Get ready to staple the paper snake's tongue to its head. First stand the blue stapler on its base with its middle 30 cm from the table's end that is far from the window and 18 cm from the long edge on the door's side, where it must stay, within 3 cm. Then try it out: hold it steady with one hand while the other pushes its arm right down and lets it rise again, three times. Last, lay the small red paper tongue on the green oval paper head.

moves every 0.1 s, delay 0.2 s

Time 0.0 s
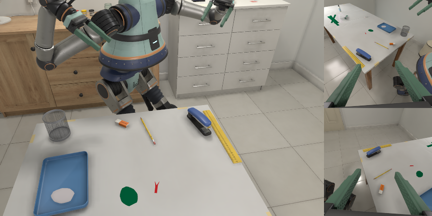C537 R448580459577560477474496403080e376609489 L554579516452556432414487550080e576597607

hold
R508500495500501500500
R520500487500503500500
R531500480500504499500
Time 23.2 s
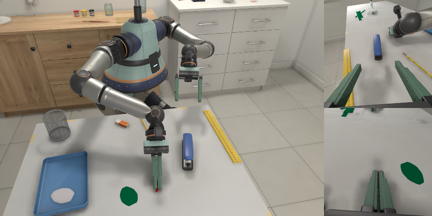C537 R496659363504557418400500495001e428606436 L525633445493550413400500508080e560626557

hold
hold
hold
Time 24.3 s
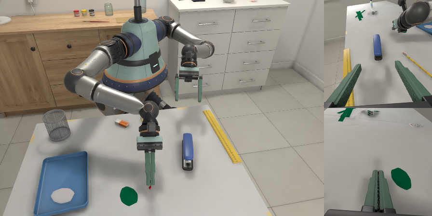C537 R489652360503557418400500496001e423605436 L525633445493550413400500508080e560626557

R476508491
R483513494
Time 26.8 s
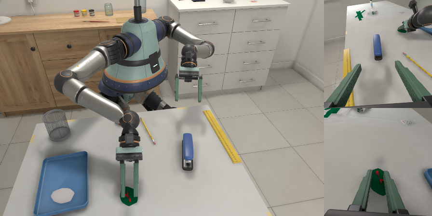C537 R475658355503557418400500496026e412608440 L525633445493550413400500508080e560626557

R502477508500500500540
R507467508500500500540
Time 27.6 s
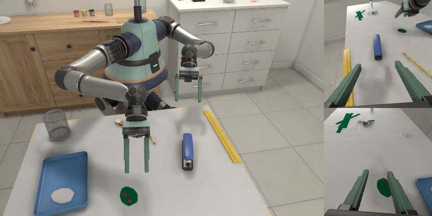C537 R482633360504557418400500496048e414603439 L525634445493550414400500508080e560626557

hold
R500500500
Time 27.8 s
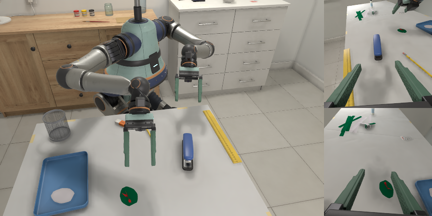C537 R484628360504557418400500496066e417601439 L525633445493550413400500508080e560626557

hold
hold
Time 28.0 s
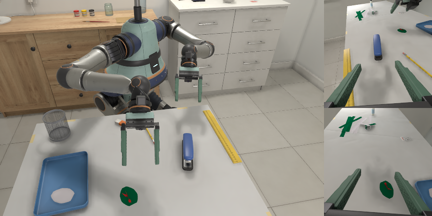C537 R484628360504557418400500496080e417601438 L525633445493550413400500508080e560626557

hold
hold
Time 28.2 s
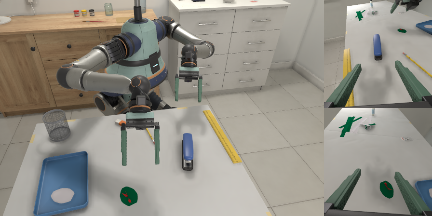C537 R485628360504557418400500496080e417601438 L525633445493550413400500508080e560626557

hold
hold
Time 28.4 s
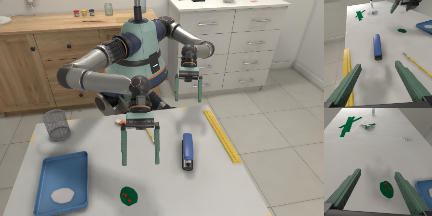C537 R485628360504557418400500496080e417601438 L525633445493550413400500508080e560626557

R500500500
hold
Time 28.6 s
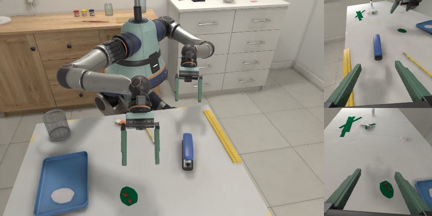C537 R485628360504557418400500496080e417601438 L525633445493550413400500508080e560626557

hold
hold
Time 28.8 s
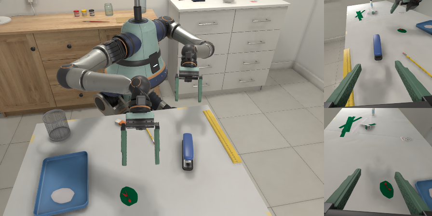C537 R485628360504557418400500496080e417601438 L525633445493550413400500508080e560626557

done
